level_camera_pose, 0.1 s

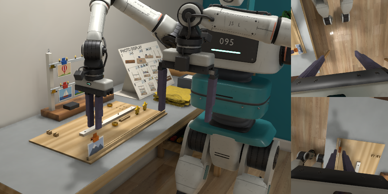R -162 445 1026, 0 100 0, -85 0 52, 23. L 116 311 824, 0 100 0, 85 0 -53, 128. Base. Camera 574, 1 31 95, 100 -3 0
R459611507500600500415500552023 L529578456500600500585500447128 B500500500

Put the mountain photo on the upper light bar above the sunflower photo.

R459612507500600500414500552023
